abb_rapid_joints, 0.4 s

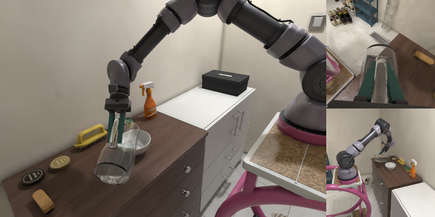R joints -12 52 31 88 8 58 54, 677 370 1013, -39 53 -75, 80 60 0, 21. Camera 221 614 1367, 61 -65 -45, -74 -67 -4
MoveAbsJ [-11.8,52.4,30.5,88.4,8.2,57.5,54.0], vmax, fine, tool0;
g_MoveTo 20.9;

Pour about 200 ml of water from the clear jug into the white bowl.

MoveAbsJ [-9.9,52.8,31.8,88.0,8.7,59.6,52.1], vmax, fine, tool0;
g_MoveTo 0.0;
